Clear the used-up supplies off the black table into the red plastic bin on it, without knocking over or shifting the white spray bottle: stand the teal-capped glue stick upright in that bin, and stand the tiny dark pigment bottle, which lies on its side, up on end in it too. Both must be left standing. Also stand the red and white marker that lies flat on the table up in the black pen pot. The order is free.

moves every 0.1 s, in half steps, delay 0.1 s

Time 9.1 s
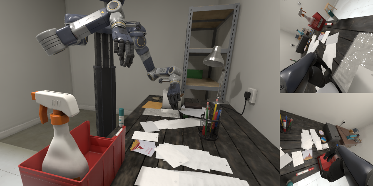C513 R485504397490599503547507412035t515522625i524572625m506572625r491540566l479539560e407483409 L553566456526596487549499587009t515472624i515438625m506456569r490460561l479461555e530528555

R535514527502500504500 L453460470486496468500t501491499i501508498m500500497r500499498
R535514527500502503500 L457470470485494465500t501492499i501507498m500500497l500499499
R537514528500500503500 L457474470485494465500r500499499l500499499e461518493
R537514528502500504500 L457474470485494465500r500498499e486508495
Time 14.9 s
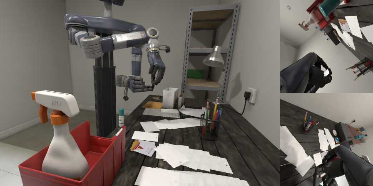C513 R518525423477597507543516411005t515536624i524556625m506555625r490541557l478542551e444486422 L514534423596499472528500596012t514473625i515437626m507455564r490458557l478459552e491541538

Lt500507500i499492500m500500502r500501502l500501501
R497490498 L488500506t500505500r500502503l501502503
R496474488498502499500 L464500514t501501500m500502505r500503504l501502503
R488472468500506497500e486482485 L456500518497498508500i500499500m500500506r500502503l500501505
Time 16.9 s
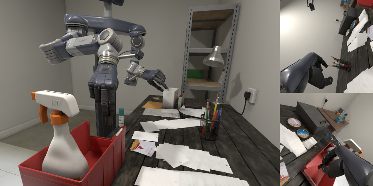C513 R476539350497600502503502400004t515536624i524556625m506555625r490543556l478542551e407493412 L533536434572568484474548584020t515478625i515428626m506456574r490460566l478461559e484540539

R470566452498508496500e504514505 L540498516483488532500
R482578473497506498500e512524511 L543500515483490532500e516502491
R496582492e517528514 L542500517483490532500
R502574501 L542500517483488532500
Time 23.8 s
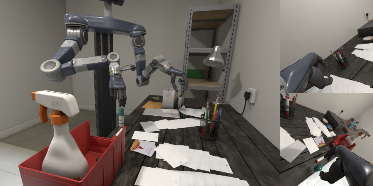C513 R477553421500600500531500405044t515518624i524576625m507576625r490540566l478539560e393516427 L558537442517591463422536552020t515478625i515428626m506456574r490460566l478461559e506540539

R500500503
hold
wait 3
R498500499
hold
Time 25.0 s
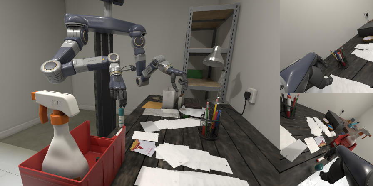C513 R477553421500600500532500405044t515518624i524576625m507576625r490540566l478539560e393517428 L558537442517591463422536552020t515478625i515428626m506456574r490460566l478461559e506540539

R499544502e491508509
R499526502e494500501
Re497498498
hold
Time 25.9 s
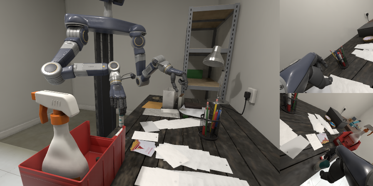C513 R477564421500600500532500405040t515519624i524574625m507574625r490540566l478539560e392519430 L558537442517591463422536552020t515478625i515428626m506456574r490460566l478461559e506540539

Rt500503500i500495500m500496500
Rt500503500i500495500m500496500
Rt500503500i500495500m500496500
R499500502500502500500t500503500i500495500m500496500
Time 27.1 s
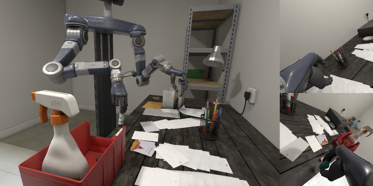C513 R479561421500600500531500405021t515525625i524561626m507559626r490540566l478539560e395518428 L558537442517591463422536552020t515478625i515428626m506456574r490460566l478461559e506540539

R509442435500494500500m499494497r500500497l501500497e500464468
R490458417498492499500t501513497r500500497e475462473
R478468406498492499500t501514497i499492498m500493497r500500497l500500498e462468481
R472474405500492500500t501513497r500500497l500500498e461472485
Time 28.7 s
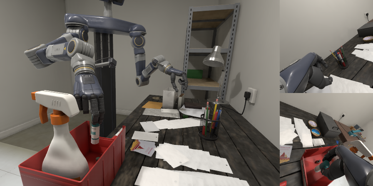C513 R467547351500600500548500412017t515528625i524560625m507560625r490542556l478542551e387499417 L558537442517591463422536552020t515478625i515428626m506456574r490460566l478461559e505540539

R500554503
R499538504t502513497i499493498m499495498
R499528504
R500522503
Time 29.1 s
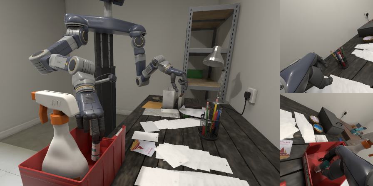C513 R467560351500600500548500412017t515528625i524560625m507560625r490543556l478542551e389505419 L558537442517591463422536552020t515478625i515428626m506456574r490460566l478461559e506540539

R500512503
hold
Rt501514496i499492497m500494497
R499500502m500495498
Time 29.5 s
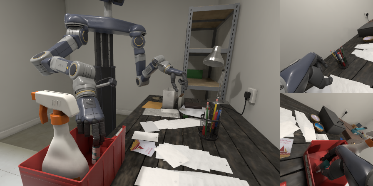C513 R467563351500600500548500412018t516528625i524561626m506560625r490543556l478542551e389506420 L558537442517591463422536552020t515478625i515428626m506456574r490460566l478461559e506540539

Rt501510497i499494498m500496498
Rt500504500i499498500m500499500
Rt500499500i500501500m500501500
Rt500498500i500503500m500502500
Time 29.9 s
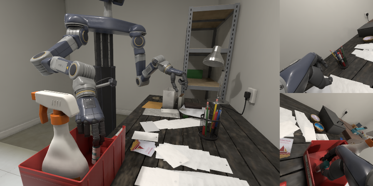C513 R467563351500600500548500412018t515527625i524561625m506560625r490543556l478542551e389506420 L558537442517591463422536552020t515478625i515428626m506456574r490460566l478461559e506540539

Rt500497500i500504500m500503500
Rt501496500i500505500m500504500
Rt500491500i500512500m500513500r500498504l501498502
Rt500494500r500499504l500499502
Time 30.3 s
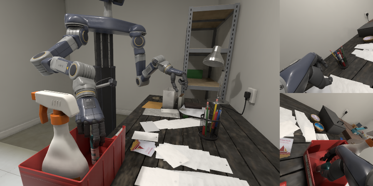C513 R467563351500600500548500412028t516523625i524566625m506565625r490543556l478542551e389506420 L558537442517591463422536552020t515478625i515428626m506456574r490460566l478461559e506540539

Rr500498507l500498505
hold
Rr500500503
Rr500500502l501500502
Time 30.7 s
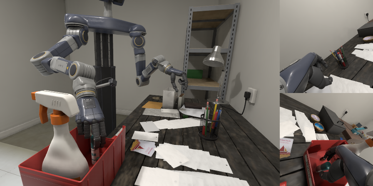C513 R467563351500600500548500412043t515518625i524575625m506575625r490540563l478539556e389506420 L558537442517591463422536552020t515478625i515428626m506456574r490460566l478461559e506540539

R499488502t500501500r500500502 L490504500499500502500
R499468502l500500502 L470512494497498505500
R499446502r500500501l500500502e492476487 L449522486493496510500
R498428503r500500501e490466483 L427530478492494514500
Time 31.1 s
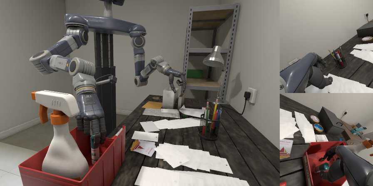C513 R467560351500600500548500412042t515518625i524575625m506575625r490541565l479539558e389505419 L555538441516591462421535551020t515478625i515428626m506456574r490460566l478461559e502541538

R488416506 L415536475491494516500
R471414514 L412540475490494518500
R453424521 L411540474489494519500
R437438527 L411540474490494518500
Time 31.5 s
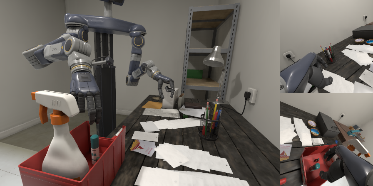C513 R463541353500600499548499412042t515519625i524575625m506575625r490541566l478539559e384499417 L535547434505589456415527544020t515478625i515428626m506456574r490460566l478461559e484540536

R427448532e435488520 L411540474490494518500e427482500
R420454534e433490526 L409540473489494519500
R423460534e437494531 L411540474489494519500
R429466531e447496531 L411540474490494518500
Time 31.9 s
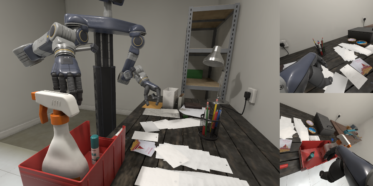C513 R446530359500600499548499412042t515519625i524575625m506575625r490541566l478539559e370497422 L515556428495586449410518539020t515478625i515428626m506456574r490460566l478461559e468536537

R442470528e455496530 L411540474490494518500
R456476521 L413540474489494519500e478486500
R472484515 L415540475490494518500e512504504
L421538477491494516500e507504497
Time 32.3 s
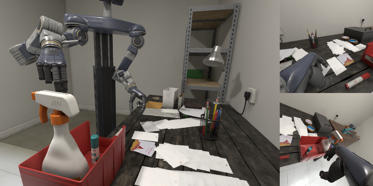C513 R435525364501600499548499412042t515519625i524575625m506575625r490541566l478539559e359496429 L495564421487581442406508533020t515478625i515428626m506456574r490460566l478461559e458531537

R498498503 L432532482491494516500e493498493
L447524485494496513500e494498491
L464514492495498507500
L484504499
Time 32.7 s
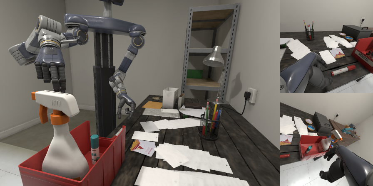C513 R434525365500600500548500412042t515519625i524575625m506575625r490541566l478539559e358496430 L481571417481576438405501530020t515478625i515428626m506456574r490460566l478461559e459532536

L497500500499500502500
hold
hold
hold
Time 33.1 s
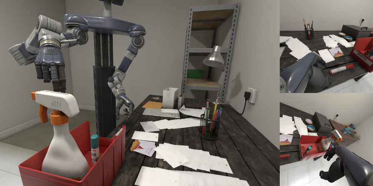C513 R434525365500600500548500412042t515519625i524575625m506575625r490541566l478539559e358496430 L480571416481575437404500530020t515478625i515428626m506456574r490460566l478461559e458531535

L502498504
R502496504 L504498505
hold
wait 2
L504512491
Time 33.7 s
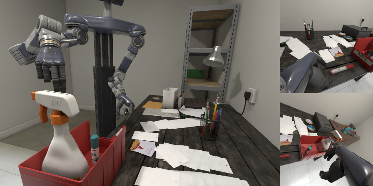C513 R434524365500600500548500412042t515519625i524575625m506575625r490541566l478539559e358496430 L480571417481575437404500530020t515478625i515428626m506456574r490460566l478461559e458531536

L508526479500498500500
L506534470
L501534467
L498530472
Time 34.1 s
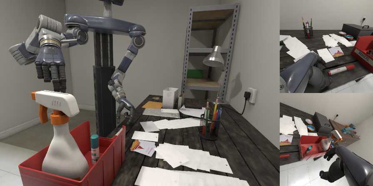C513 R434524365500600500548500412042t515519625i524575625m506575625r490541566l478539559e358496430 L481576412481576437404500529020t515478625i515428626m506456574r490460566l478461559e458531530

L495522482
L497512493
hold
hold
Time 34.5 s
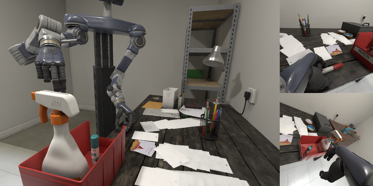C513 R434524365500600500548500412042t515519625i524575625m506575625r490541566l478539559e358496430 L481581407481576437404500529020t515478625i515428626m506456574r490460566l479461559e457530525

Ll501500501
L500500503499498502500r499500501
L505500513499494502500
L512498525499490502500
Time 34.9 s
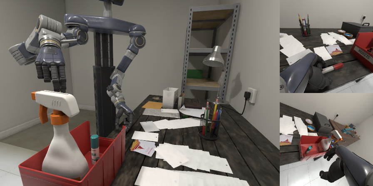C513 R434524365500600500548500412042t515519625i524575625m506575625r490541566l478539559e358496430 L481581407482576437404500528020t515478625i515428626m506456574r490460566l479461560e457530525

L516498536499488502500
L517500541499490502500
L512502538500494500500
L508502530
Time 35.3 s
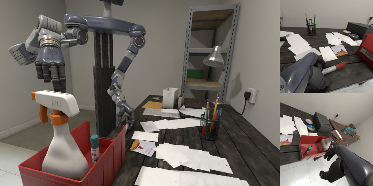C513 R434524365500600500548500412042t515519625i524575625m506575625r490541566l478539559e358496430 L484581414486575436402499521020t515478625i515428626m506456574r490460566l479461560e458531530

L505502518
hold
Lt500499500i500501500
Li500501499
L500500503
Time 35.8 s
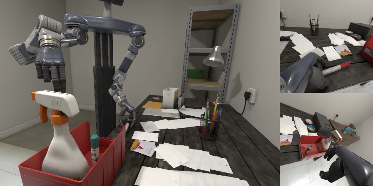C513 R434524365500600500548500412042t515519625i524575625m506575625r490541566l478539559e358496430 L485581418486575436402500520020t515478625i515429626m506456574r490460566l479461560e460532534

L501500508500496500500
L502498514498492499500t499499499
L503496517498492499500
L504496515500492500500
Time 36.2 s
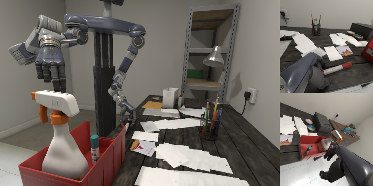C513 R434524365500600500548500412042t515519625i524575625m506575625r490541566l478539559e358496430 L485581419489575435401500516019t515477624i515430625m506456575r490460566l479461560e460532535

Lt500501500
hold
hold
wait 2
Lt500497501i500502501
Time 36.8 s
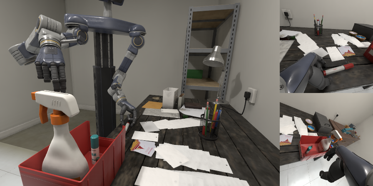C513 R434524365500600500548500412042t515519625i524575625m506575625r490541566l478539559e358496430 L486581421491575435401500514019t515477624i515430625m506456575r490460566l479461560e459532535

Lt500496501i500503501
L500500503t500495500i500504500
Lt500494500i500506500
Lt500494500i500506500
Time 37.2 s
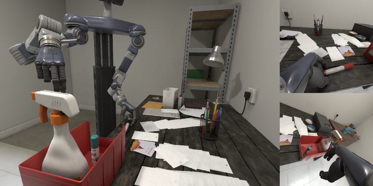C513 R434524365500600500548500412042t515519625i524575625m506575625r490541566l478539559e358496430 L486581421491575435401500514014t515474625i515432626m506456575r490460566l479461560e459532535

L500498503500502497500i500506500
Lt500495500i501506500
Lt500495500i501506500
Lt500495498i501505498m500500499r500500499l500500499
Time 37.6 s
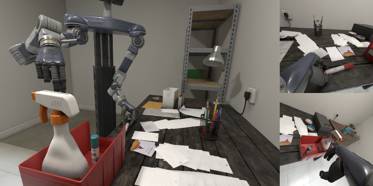C513 R434524365500600500548500412042t515519625i524575625m506575625r490541566l478539559e358496430 L486581421491575435401501515006t515468625i516439626m506456575r490460566l479461560e460532536

Lt501489496i502511496m500500497r500500497l500500498
Lt502482493i503517493l500500497
L500496503t502481493i503518493m500500497r500500497l501500497
L500474503i502519493m500500497r500500497e499500502
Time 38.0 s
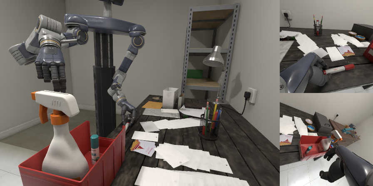C513 R434524365500600500548500412042t515519625i524575625m506575625r490541566l478539559e358496430 L486581421491575435401501515003t515466624i517440626m506456572r490460564l479461558e460532536

L503448502m500500497r500500497l501499497e507504505
L512424504501504498500t502488496i501513495m500500497r500500497e513506506
L528412505503508492500t502492498i502508497m500500497r500499497l500500498e509504504
L553420508506514485500m500500497r500499497l500500498e520510502
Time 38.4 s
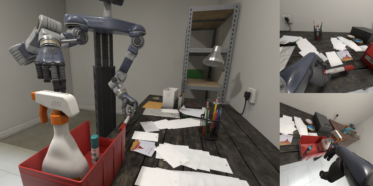C513 R434524365500600500548500412042t515519625i524575625m506575625r490541566l478539559e358496429 L487571421491576435401502516003t515467624i516441625m507456568r490460560l479460555e461533537

L575434508508520479500i501508498m500500497l500499498
L585446508507524476500m500500497r500499498l500499498
L588454510507526473500
L585458511507526473500
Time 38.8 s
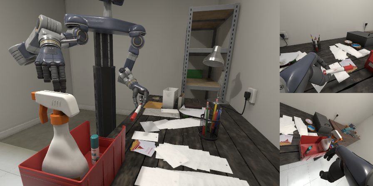C513 R434524365500600500548500412042t515519625i524575625m506575625r490541566l478539559e358496429 L504555422494581441407516532004t515467624i516440626m507456564r490459557l478459552e468536537

L585458511508526474500m500499499r500499499l500499499
L585458511508526474500
L585458511508526474500
L581458510508526474500
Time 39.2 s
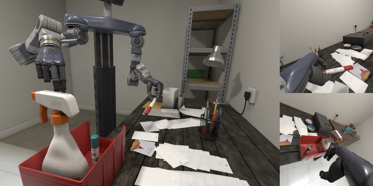C513 R434524365500600500548500412042t515519625i524575625m506575625r490541566l478539559e358496430 L522547424500585447420531551004t515467624i516440626m507455563r490458556l478458551e486540538

L581460510508524474500
L578462508507524473500t502489497i502510497r500499500
L574462505507526473500t502487496i502512496e604484504
L571464503508526474500t502485496i502514495e616476508
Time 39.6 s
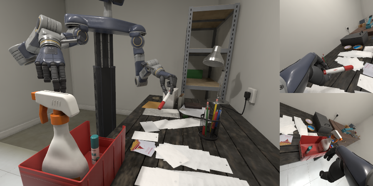C513 R434524365500600500548500412042t515519625i524575625m506575625r490541566l478539559e358496430 L540538425507587451438542566004t515467624i516440626m507455563r490457556l478458551e503541537

L568468501508524474500t502491498i501509497e609466508
L560468498508524474500t502491497e599460508
L556468497508526474500t502490497e594452509
L552468495508526474500t502488496i502511496
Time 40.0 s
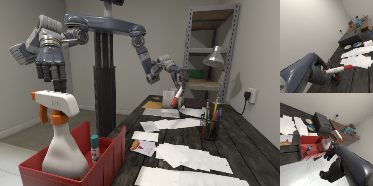C513 R434524365500600500548500412042t515519625i524575625m506575625r490541566l478539559e358496430 L553532425515588455458547578004t516467625i516440626m507455563r490457556l478458551e527534539

L547472492508526474500t502486496i502513496
L542474488506526475500t502484495i502515495
L539474486506524475500t502483494i503516494
L536476484508524474500t502481494i503518493
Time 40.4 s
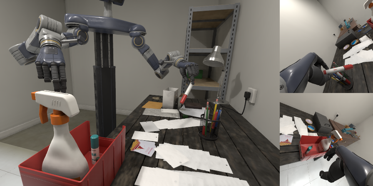C513 R434524365500600500548500412042t515519625i524575625m506575625r490541566l478539559e358496430 L564526423524587457484547587004t516467624i516440626m507455563r490457556l478458551e544522541

L531478483508526474500
L528478481508526474500
L522480479508526474500
L519482477508526474500
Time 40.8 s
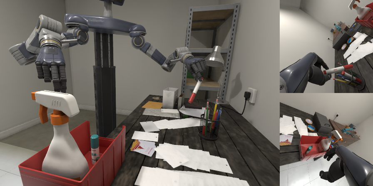C513 R434524365500600500548500412042t515519625i524575625m506575625r490541566l478539559e358496430 L572520418534584457513541590003t516466625i516441625m507455563r490457556l478458551e557508540

L516484474507524473500
L512484472506524475500
L509486472507526476500
L509486472508526474500
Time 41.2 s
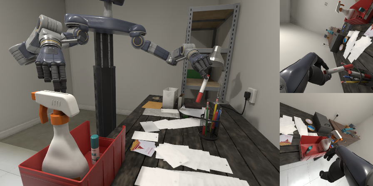C513 R434524365500600500548500412042t515519625i524575625m506575625r490541566l478539559e358496430 L576517412541580455534532588003t516466625i516441625m507455563r490457556l478458551e564495535

L511486474508526474500
L512484472508526474500
L512484472508524474500
L510486475508524474500t502484494i503515494
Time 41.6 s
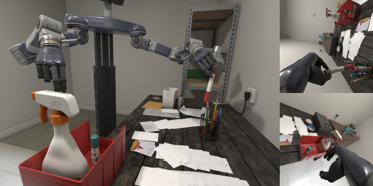C513 R434524365500600500548500412042t515519625i524575625m506575625r490541566l478539559e358496430 L579514406546574452556518581003t516466625i516441625m507455563r490457556l478458551e567488527

L509488477507522476500t502482493i503517493
L505488482505518482500t502488496i502512496e499486470
L504492488504512488500t501492498i501508498e500486478
L503494495500506493500
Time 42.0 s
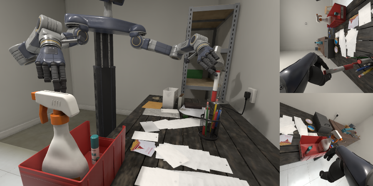C513 R434524365500600500548500412042t515519625i524575625m506575625r490541566l478539559e358496430 L581512400550569447571502570004t516467624i516440625m507455563r490457556l478458551e567484520

L500498500i501509497
hold
hold
hold
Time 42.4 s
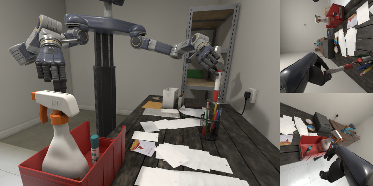C513 R434524365500600500548500412042t515519625i524575625m506575625r490541566l478539559e358496430 L581511399551567446572500569004t516467625i516441625m507455563r490457556l478458551e567483519

hold
hold
L496500502
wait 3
L500520503504502501500
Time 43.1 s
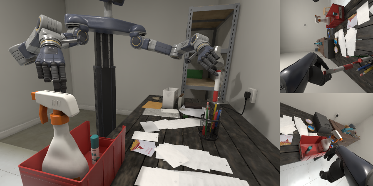C513 R434524365500600500548500412042t515519625i524575625m506575625r490541566l478539559e358496430 L581512399551567447572500569004t516467625i516441625m507455563r490457556l478458551e567483519

L503544502507502500500
L502560501
L500564503e491530496
L497568505e490530498
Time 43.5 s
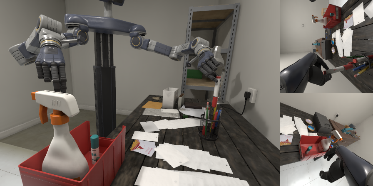C513 R434524365500600500548500412042t515519625i524575625m506575625r490541566l478539559e358496430 L581518399550569448573498569004t516467625i516441625m507455563r490457556l478458551e566487518

L497566505
L497566505
L497562505
L496554502
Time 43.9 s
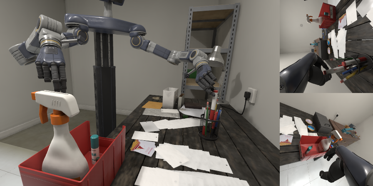C513 R434524365500600500548500412042t515519625i524575625m506575625r490541566l478539559e358496430 L581535399550569448573498569004t516467625i516441625m507455563r490457556l478458551e563495518

L498548503
L498540503
L498536503e492512494
L498534503e493510493
